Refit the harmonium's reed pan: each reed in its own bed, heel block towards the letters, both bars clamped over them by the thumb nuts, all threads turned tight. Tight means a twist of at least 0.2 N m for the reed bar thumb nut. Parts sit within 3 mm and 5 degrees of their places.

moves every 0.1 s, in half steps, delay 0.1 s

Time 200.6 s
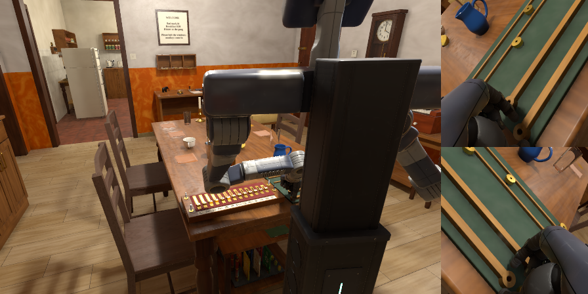C521 R670644510500600500441500581018t515524625i515570626m506543574r490540566l478539560e666596418 L581645479500600500488500401016t515475624i515431625m506457574r490460566l479461559e499604445

R499500498
Rt500505500i500494500 Lt500497500i500503500
Rt500506500 Lt500495500i500504500
Rt500506500i500493500 Lt500495500
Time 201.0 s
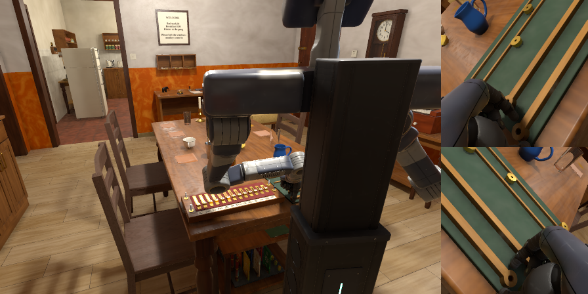C521 R670644510500600500441500581012t515527625i515566626m506543574r490540566l478539560e666596418 L581645479500600500488500401014t515474624i515432625m506457574r490460566l479461559e499604445

Rt500506500i501493500 Lt500496500i500504500
Rt500505500i501493500 Lt500496500i500504500
Rt500503499i501495499 Lt500496500i500504500
Rt501510497i502490496m500500498r500500498l501500498 Lt500496500i500504500
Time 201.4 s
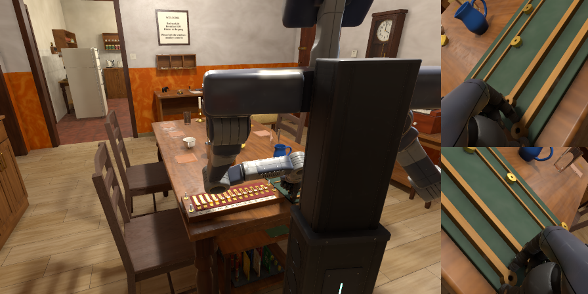C521 R670644510500600500441500581008t515530625i516562627m506543574r490540566l478539560e666596418 L581645479500600500488500401008t515470624i515436625m506457574r490460566l479461559e499604445

Rt501516494i502484493m500500497r500500497 Lt500499499i500502499
Rt502519493i503483493l501501497 Lt501492498i501508498m500500498r500500499l500499499
Rm500500497r500500497l501500497 Lt501486495i502514495m500500497r500500497l501500497
Rt502518494m500500497r500500497 Lt501484495i502516495
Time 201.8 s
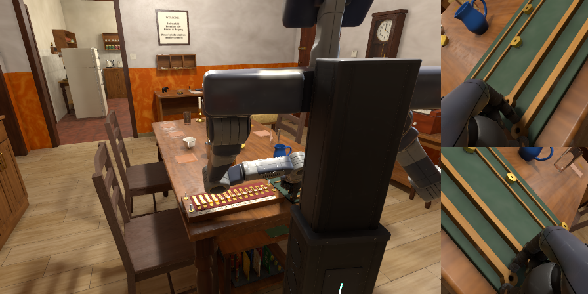C521 R670644510500600500441500581006t515531624i516561625m507543571r490540563l479539557e666596418 L581645479500600500488500401006t515469624i515438625m506457573r490460565l479461558e499604445

R497492499i502483494m500500497l500500498 L498494497t501483495m500500497r500500497l501499497
R497484499t502517495m500500497r500500497l500500498 L499486498m500500497r500500497l501500497
R498472497 L497472499m500500497
R498458497m500500497r500500497l500501498 L497458499m500500497r500500497l500500498e504488520
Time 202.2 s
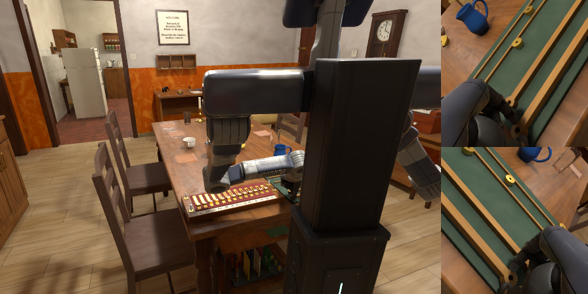C521 R670641510501600500441500581006t515531624i516561625m507543568r491540560l479539554e666595417 L581642479500600500488500401005t515468624i515438625m506456569r490460561l479461554e499604446

R499442498 L499442498e508482527
R499432498m500500497r499501498l500501498 L499434498m500500497r500499497l500499498
R499440498 L499444498
R497458499e515482503 L498460497m500500497r500499498
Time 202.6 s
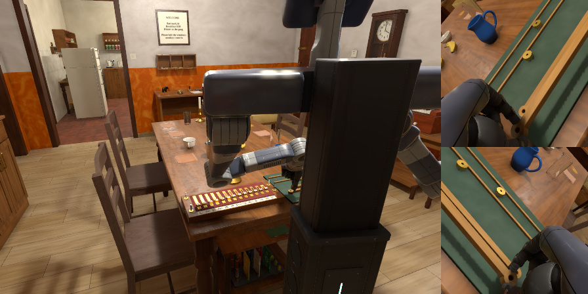C521 R670629510501600500441500581006t515531624i516561625m507543565r490541558l479540552e669592418 L581630479500600500488500401005t515468624i515438625m507456567r490460558l479460553e501601450

R496480497m500501498r500501499l500501499 L498480497i503516494m500500497l500499499
hold
R499498498 Lm500499498r499499499
R497498499501500502500m500501500r500501499l500501499 L499498498
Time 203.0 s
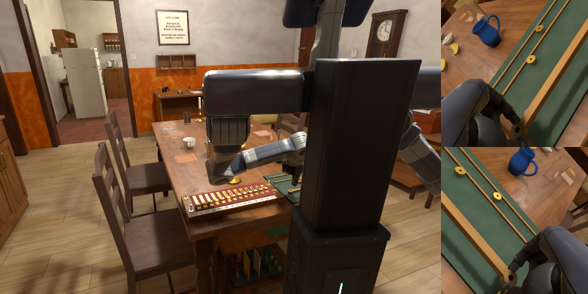C521 R670626510501600500441500581007t515531624i516561625m507544563r490542557l478541551e671590418 L581626479500600500488500401006t515468624i516438625m507456563r490459557l479459551e502599452

hold
Lr500499499l500499499 B500500501
B498495510
B496488527
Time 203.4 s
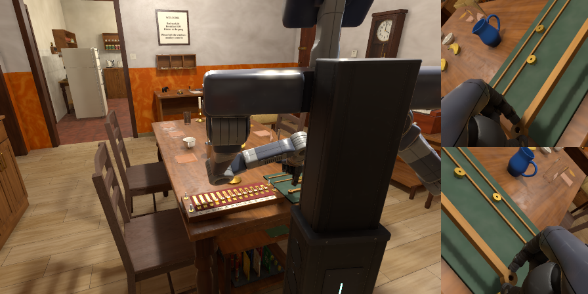C521 R669626511500600500440500580007t515531624i516561625m507545563r490542556l478542551e671590419 L580626479500600500490500401006t515468624i516438625m507455563r490458556l478458551e502599451

B494480544
B493475554
L502500499 B492473558
B492475555
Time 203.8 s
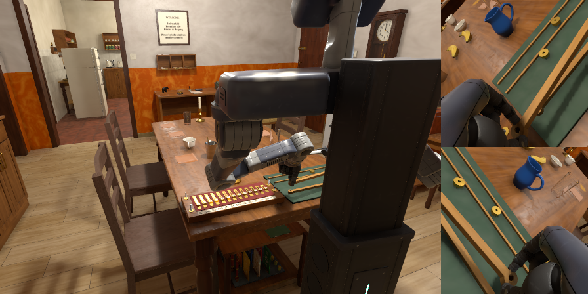C521 R660626524500600500428499570007t515531624i516561625m507545563r490542556l478542551e676590433 L577626479500600500505500400006t515468624i516438625m507455563r490458556l478458550e504599439

B494480545
B496488529
Rt503518494r500501500 B498495512
hold
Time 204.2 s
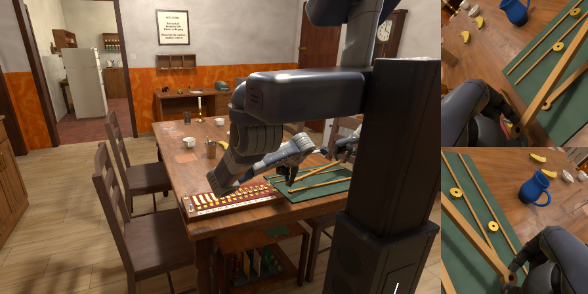C521 R652626532500600500422500562007t515531624i516561625m507545563r490543556l478542551e677590443 L574626478500600500515500401006t515468624i516438625m507455563r490458556l478458550e505599431

hold
R501498497
hold
hold
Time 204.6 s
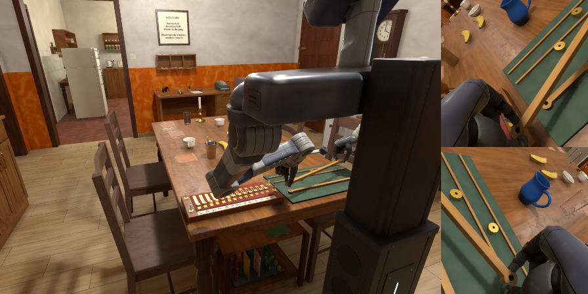C521 R652626531500600500422500562007t515531624i516561625m507545563r490543556l478542551e677590442 L574626478500600500515500401006t515468624i516438625m507455563r490458556l478458550e505599432

hold
hold
R483498491 L483500494
R468498484500502500500 L465500490500502500500
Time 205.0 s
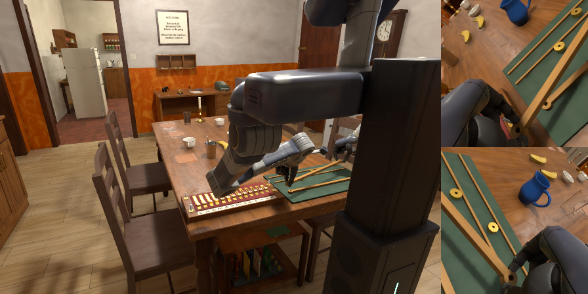C521 R651626531500600500422500562007t515531624i516561625m507545563r490543556l478542551e677591442 L572626478500600500515500401006t515468624i516438625m507455563r490458556l478458550e504600431

R446500473500504500500 L442500482500504500500
R427500463500506500500 L419500479500506500500e435512440
R415500458500506500500 L407500476500506500500e425506427
R409500457500506500500 L403500474500506500500e424498417
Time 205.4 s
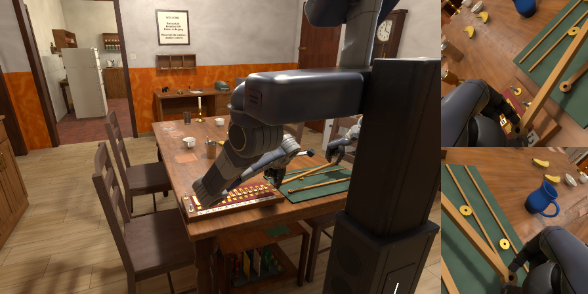C521 R636626524500600500424500566007t515531624i516561625m507545563r490543556l478542551e672597437 L556627474500600500511500401006t515468624i516438625m507455563r490458556l478458550e491602417

R409500457500506500500 L403500474500506500500e422488413
R409500457500504500500t504518494 L403502474500508500500e422476413
R409502457500504500500 L401502475500508500500e423462410
R409502457500506500500 L401502475500506500500e429450409
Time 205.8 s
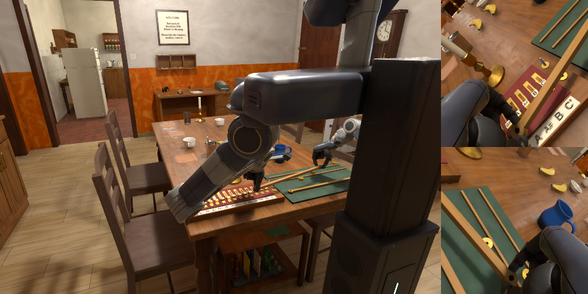C521 R616627515500600501427500569007t515531624i516561625m507545563r490543556l478542551e665603433 L534627468500600500506500400006t515468624i516438625m507455563r490458556l478458550e473597397

R408502455498506501500 L402502472500506500500t503484494i502515495r500499500
R408502455498506501500e465520499 L402502472500506500500
R409502457500506500500 L402502472500506500500
R409502457500504500500 L403502474500506500500
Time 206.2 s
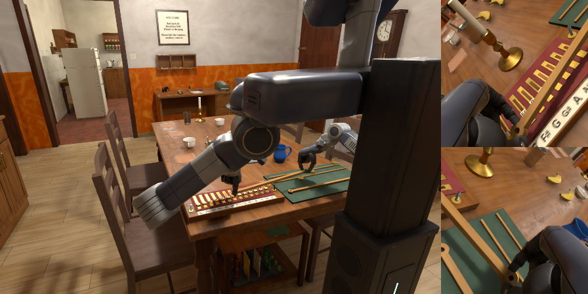C521 R596627505500600500431500572007t515531624i516561625m507545563r490543556l478542551e657609431 L512628463500600500502500400006t515468624i515438625m507455563r490457556l478458550e462583375

R409504457500504500500 L401500475500506500500
R409504457500506500500 L404500476500506500500
R411502456500506500500 L404502476500506500500
R414502456500504500500e460510522 L406502475500506500500
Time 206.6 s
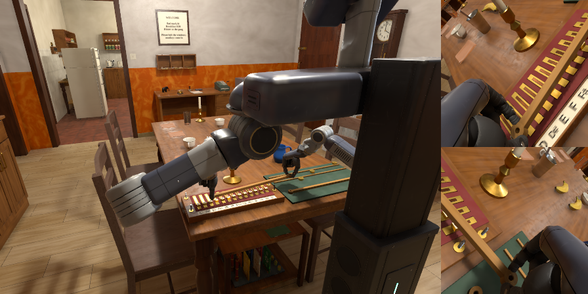C521 R579628497500600500434500575007t515531624i516561625m507545563r490543556l478542551e649612432 L493628458500600500498500400006t515468624i515438625m507455563r490457556l478458550e458570362

R425506464500504500500e468506525 L419504479500506500500
R441510471500504500500 L436506483
R464510481 L460506490500502500500
R485506490500502500500 L483506494
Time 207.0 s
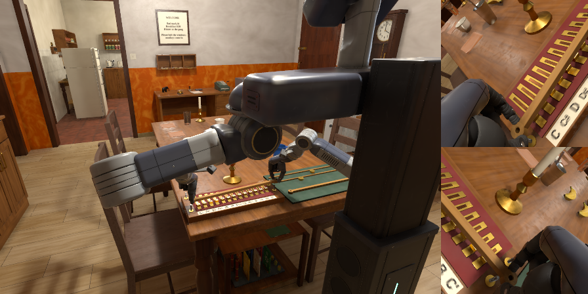C521 R563630490501600500436500577007t516531624i516561625m507545563r490543556l478542551e641614437 L475630454500600500494500400006t516468624i515438625m507455563r490457556l478458550e456553355

R496502497
R502502499
hold
hold
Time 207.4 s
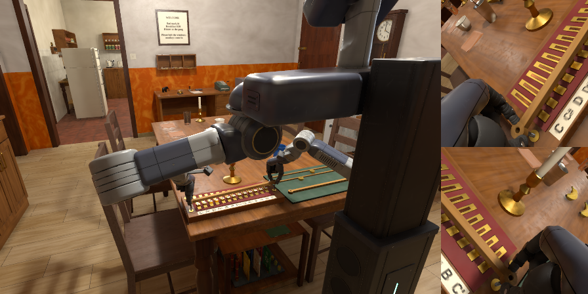C521 R562630489501600500436500577007t516531624i516561625m507545563r490543556l478542551e640614437 L474630453500600500494500400006t516468624i515438625m507455563r490457556l478458550e456553355

R502498499
hold
hold
L505500502
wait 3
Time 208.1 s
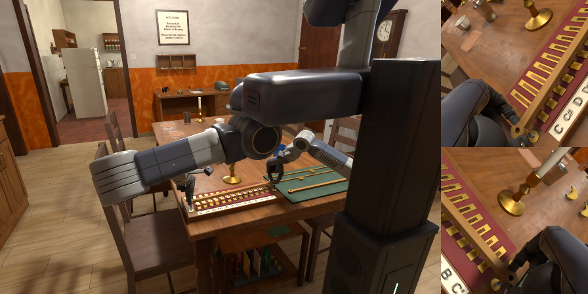C521 R562630489501600500436500577007t515531624i516561625m507545563r490543556l478542551e640614437 L474631454500600500494500400006t515468624i515438625m507455563r490457556l478458550e456554355

R502504499 L503502498
R502508499 L503506498
R503512498 L503508498
R503512498 L503510498
R502510499 L502510499
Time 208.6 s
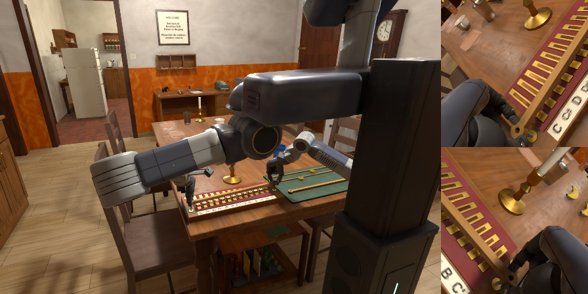C521 R562632490501600500436500577007t516531624i516561625m507545563r490543556l478542551e640614434 L475632453500600500494500400006t516468624i515438625m507455563r490457556l478458550e457555355

R502510499 L502508499
Lt501484495
hold
hold
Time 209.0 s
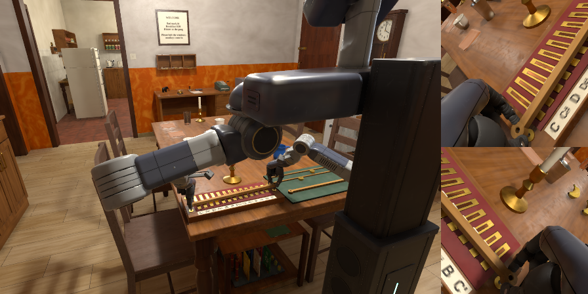C521 R562634490501600500436500577007t516531624i516561625m507545563r490543556l478542551e640615433 L475634453500600500494500400006t515468624i515438625m507455563r490457556l478458550e457556356

hold
hold
R504500500
hold
L502500499
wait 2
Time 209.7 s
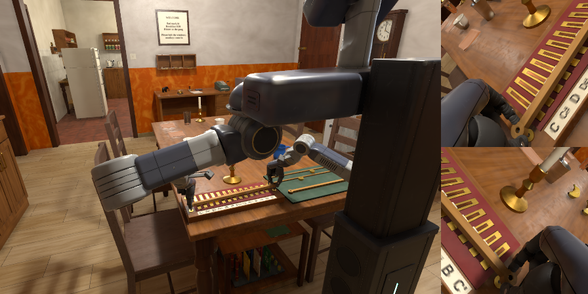C521 R562634490500600500436500577007t516531624i516561625m507545563r490543556l478542551e640615433 L475634453500600500494500400006t515468624i515438625m507455563r490457556l478458550e457556356

R502508499 L502506499
R502516499 L502514499
R502518499 L502518499e499508507
R503518498 L502516499
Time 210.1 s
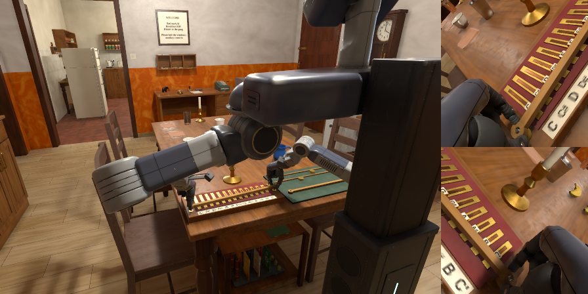C521 R562637490501600500436500577007t516531624i516561625m507545563r490543556l478542551e641615431 L475637453500600500494500400006t515468624i515438625m507455563r490457556l478458550e457558356

R503514498 L502512499
R502508499 L502508499
R503504501
hold
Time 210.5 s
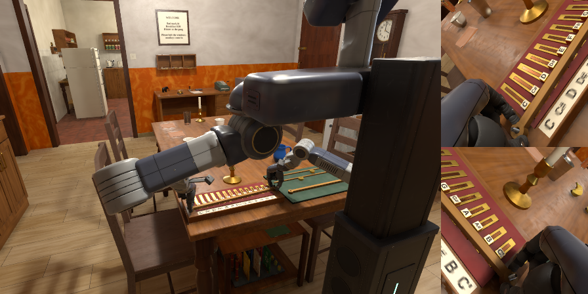C521 R563639490500600500436500577007t516531624i516561625m507545563r490543556l478542551e641615430 L475639453500600500494500400006t515468624i515438625m507455563r490457556l478458550e457559356

hold
Rt502509498i501491498
R502502499t499500500i500500501
Rt500498500i500501500
R503500501t500497500i500502500 L502502499
Rt500497500i500503499
R502492499t500494500i500507500m500500502r500499502l500499501
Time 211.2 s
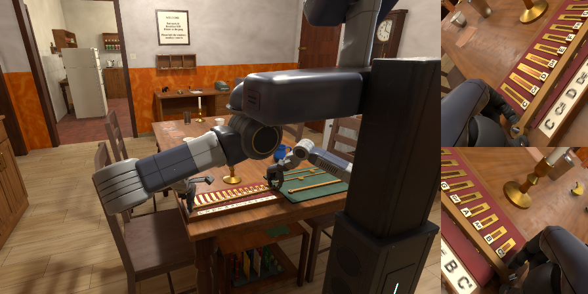C521 R563639490501600500436500577010t516529624i516563626m507545563r490543556l478542551e641615430 L475639453500600500494500400006t515468624i515438625m507455563r490457556l478458550e457559356

R501478497t500496500m500498506r500500504l501497503
R501462497i499504500m500498507r500499504l500498504
R502444499t499499500m500499508r500498506l501498506
R502432499r500498505
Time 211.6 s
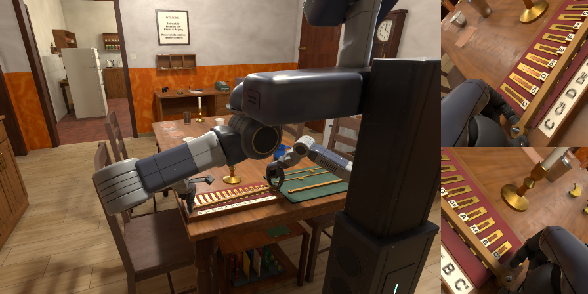C521 R563633490500600500436500577017t516524624i515570626m507543569r490542560l478540554e639614434 L475639453500600500494500400006t515468624i515438625m507455563r490457556l478458550e457559356

R502440499m500500502r500500503l501500504
R502460499m499500502r500500502l500500502
R502480499r500500502l500500502
hold
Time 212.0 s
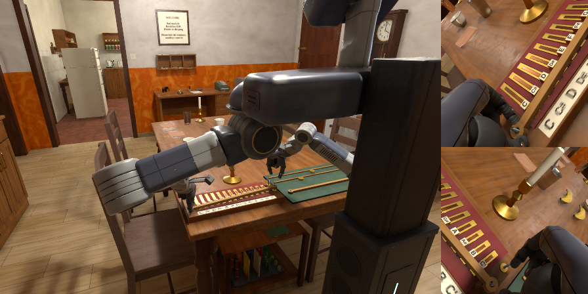C521 R563622490500600500436500577018t515524624i515570626m507543572r490541564l479539558e640612443 L475639453500600500494500400006t515468624i515438625m507455563r490457556l478458550e457559356

Rr500499501
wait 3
R503500501
R507504505499496498500e508496507
R518512515497492495500e516492512
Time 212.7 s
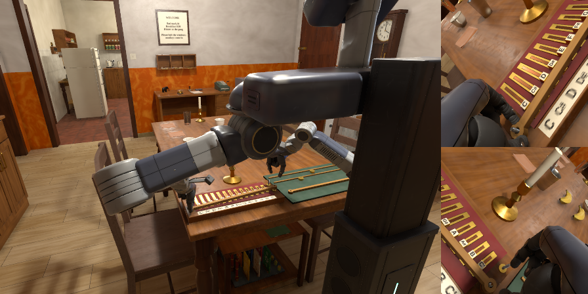C521 R563621490501600500436500577018t515524624i515570626m506543574r490540566l479539560e640612444 L475639453500600500494500400006t515468624i515438625m507455563r490457556l478458550e457559356

R531522526497488490500e522490515
R545528536495484487500e530486517
R561532544492480486500e540480519
R577532551490478487500e549474518
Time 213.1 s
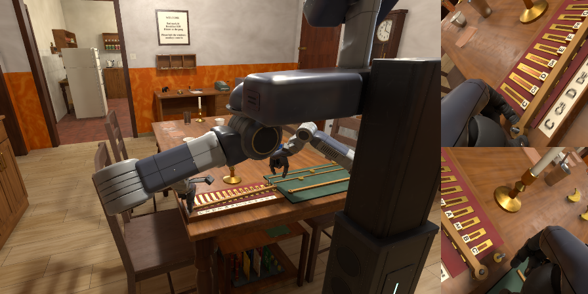C521 R571627497509600497429509569018t515524624i515570626m506543574r490540566l479539560e647608448 L475639453500600500494500400006t515468624i515438625m507455563r490457556l478458550e457559356

R596530557489476488500e554468515
R611524560489478492500e563462511
R623516560490480499500e569458505
R637508557491484505500e571454497
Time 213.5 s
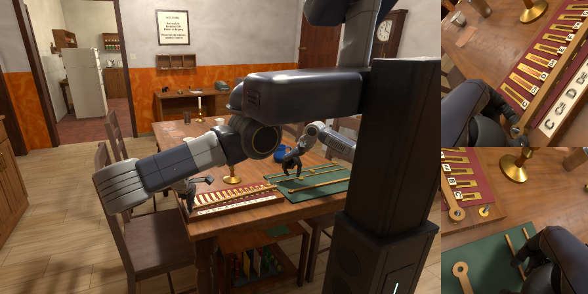C521 R590632508518598492420519557018t515524624i515570626m506543574r490540566l479539560e657603450 L475639453500600500494500400006t515468624i515438625m507455563r490457556l478458550e457559356

R652500551493490508500e576448488
R662492540496496509500e575442479
R666484531500502512500e571440472
R661474522505506513500e563442465
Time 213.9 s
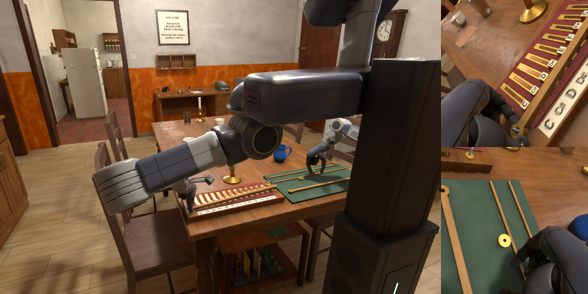C521 R628632520512598488414517549018t515524624i515570626m506543574r490540566l479539560e678588446 L475639453500600500494500400006t515468624i515438625m507455563r490457556l478458550e457559356

R650466515509510511500e553446464
R635464507510510510500e543452462
R615466500512510509500e534458467
R592470497512508505500e526466472
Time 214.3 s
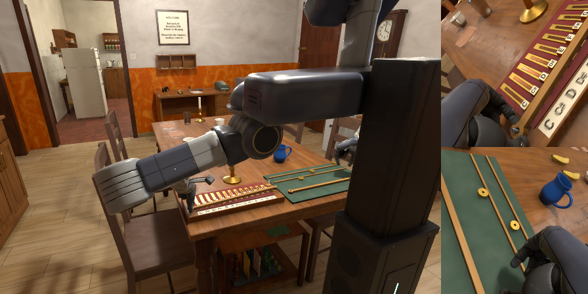C521 R660625523502600494417505556018t515524624i515570626m506543574r490540566l479539560e688577437 L475639453500600500494500400006t515468624i515438625m507455563r490457556l478458550e457559356

R564476496508506502500e516476480
R536486498505504502500e509486488
R515494498
hold
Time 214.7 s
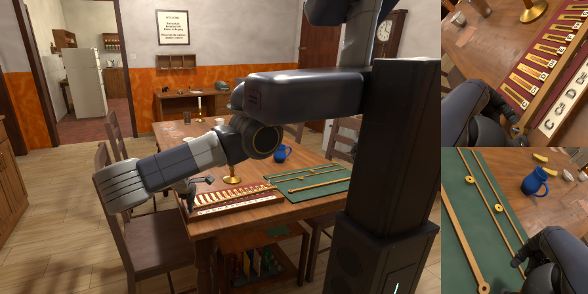C521 R672621523500600500420500559018t515524624i515570626m506543574r490540566l479539560e690573434 L475639453500600500494500400006t515468624i515438625m507455563r490457556l478458550e457559356

hold
hold
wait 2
R496500497
hold
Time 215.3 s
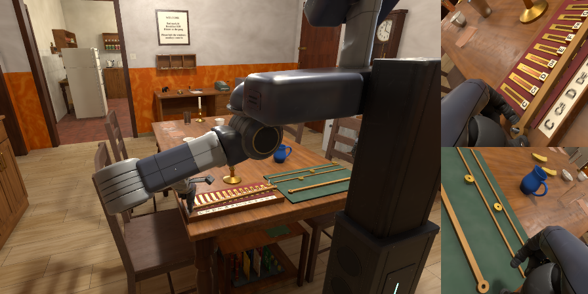C521 R672621523500600500420500559018t515524624i515570626m506543574r490540566l479539560e690573434 L475639453500600500494500400006t515468624i515438625m507455563r490457556l478458550e457559356

R498498497
hold
hold
R500508500 Lt501488497i502512497
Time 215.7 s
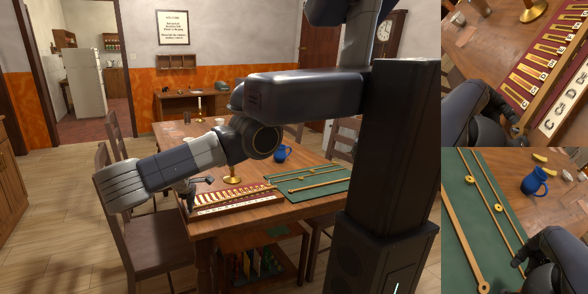C521 R671621523500600500420500559018t515524624i515570626m506543574r490540566l479539560e690573434 L475639453500600500494500400006t515468624i515438625m507455563r490457556l478458550e457559356

R500520500 L500500500t500496499i500504499
R501534497 L500498500t500501500i500499500
R501544497t500499500i500501500 Lt500502500i500497500
R501550497 L501498497t500502500i500496500
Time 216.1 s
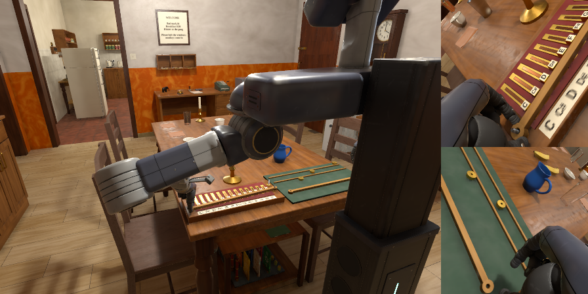C521 R672628523500600500420500559018t515524624i515570626m506543574r490540566l479539560e688577434 L475639454500600500494500400009t515471624i515437625m507455562r490457556l478458550e457559357

R501548497 L501494497t500503500i500496500
R500538500e494510501 L499484498t500505500i500496500m500501505r500502503l500502504
R500524500 L502472499i500496500m500502507r500503504l500501503
R501510497 L513460502t500504500i500496500m500501509r500502506l501502506
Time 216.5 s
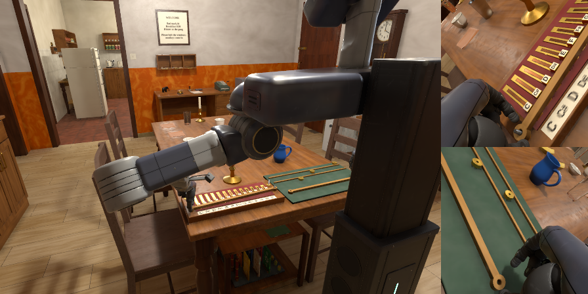C521 R672637523500600500420500559019t515523624i515571626m506543574r490540566l479539560e687580435 L475635454500600500494500400016t515475624i515432625m507457567r490459558l478460553e457557356

R501502497500502500500 L527456508l500501502
R501498497 L561466519m500499505r500500502l501502503
L588480531500498500500r500500502l501501503
L606490537500496500500r500500502
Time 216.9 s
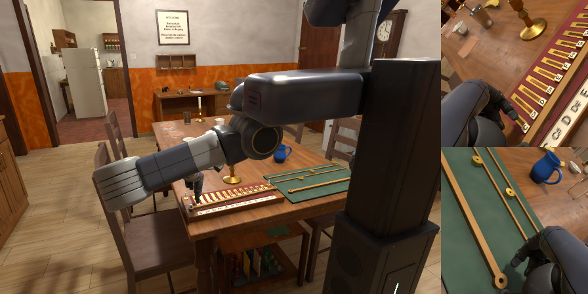C521 R672637523500600500420500560019t515523624i515571626m506543574r490540566l479539560e687580435 L485628457500600500494500400019t515477624i515429625m507457573r490460562l478461556e456558358

L615496541500496500500r500500502e506584588
L617500542r500500502l500500501
L618500539500498500500r500500502
L618498539500496500500
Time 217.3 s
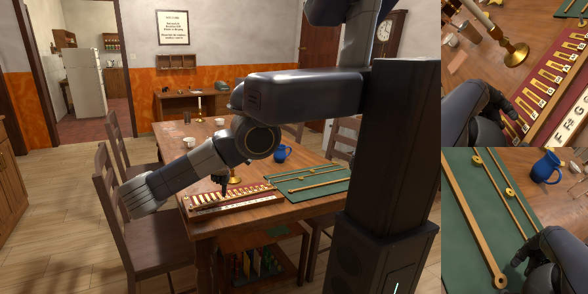C521 R672638523500600500420500560019t515523624i515571626m506543574r490540566l479539560e687580435 L514628468500600500497500400019t515477624i515429625m507456574r490460565l479462559e460581383

L619498541l500499501e553562628
L619500541500498500500e564548627
L618500539500496500500e577538622
L620500539e585526615
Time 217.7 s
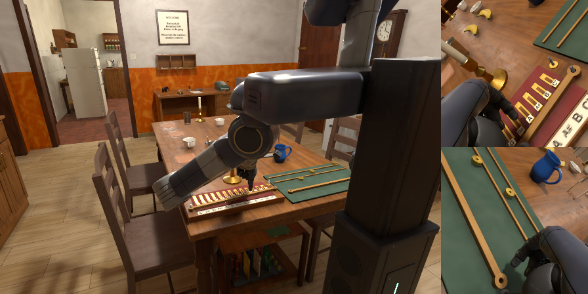C521 R672638523500600500420500560019t515523624i515571626m506543574r490540566l479539560e687580435 L540628478500600499500499400019t515477624i515429625m507456574r490460566l479461560e474593411

L620500539503498501500e590512608
L620500539e592500600
L617500538502498499500e595490589
L607504536e590484571
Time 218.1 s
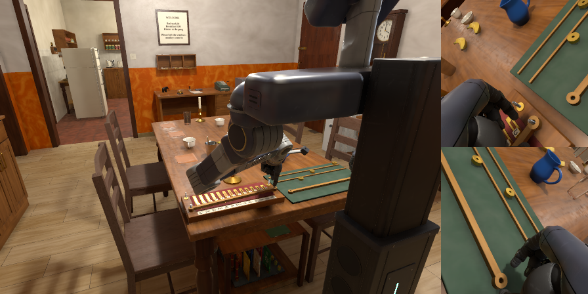C521 R672638523500600500420500560019t515523624i515571626m506543574r490540566l479539560e687580434 L564628486499600499502499400019t515477624i515429625m507456574r490460566l479461560e489594429

L593514531502500499500e579486552
L561530519e553496525
L533540509e527506503
L511536503e510508494
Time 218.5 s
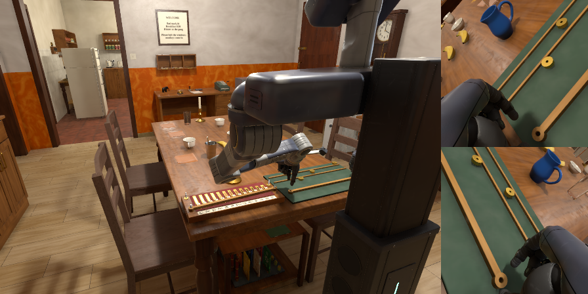C521 R672638523500600500420500560019t515523624i515571626m506543574r490540566l479539560e687580434 L581634492499600499503499400019t515477624i515429625m507456574r490460566l479461560e508592440

L502528499e502508495
L498514497
L499502498
hold
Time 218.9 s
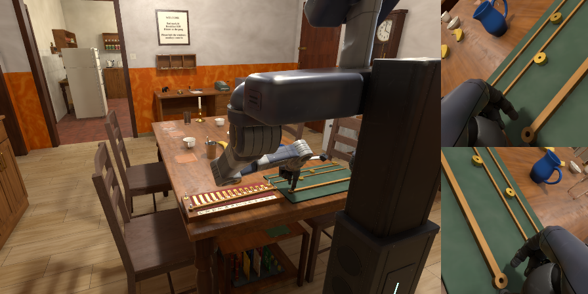C521 R672638523500600500420500560019t515523624i515571626m506543574r490540566l479539560e687580434 L582638492500600500503500400019t515477624i515429625m507456574r490460566l479461560e508593439

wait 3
L496498497
L494498497
hold
hold
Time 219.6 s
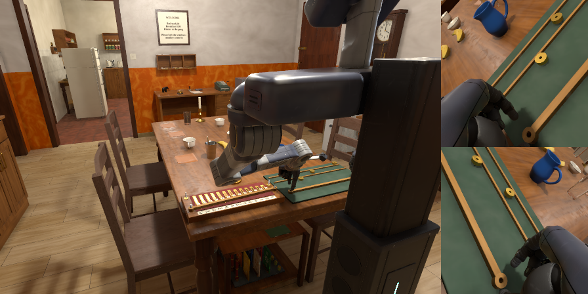C521 R672638523500600500420500560019t515523624i515571626m506543574r490540566l479539560e687580434 L581638492500600500503500400019t515477624i515429625m507456574r490460566l479461560e507594439

hold
R497510499t500501500i500499500 L501512497500498500500t501498500i500501500
R497522499 L501524497t501493499i501506499m500500498r500500498l500500498
R497524499 L501524497t500498500i500501500m499500500r500501500l500500499
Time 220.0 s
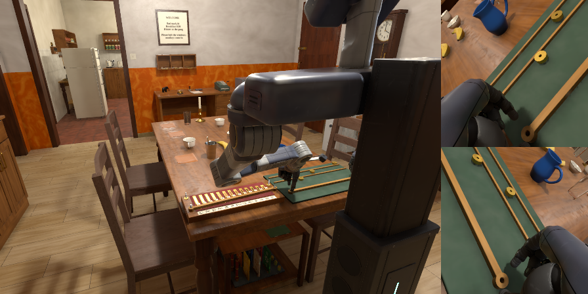C521 R672640523500600500420500560019t515523624i515571626m506543574r490540566l479539560e686581435 L581641492500600500503500400017t515475624i516431625m507456574r490460566l479461560e508595438

R499522498502498499500i500499500 L499520498t500493499i500506499m500500498r500500498l500500498
R498516497 L499516498t500503501i499498501m500500501r500500501l500500501
R498510497 L499512498m500500501
R499504498
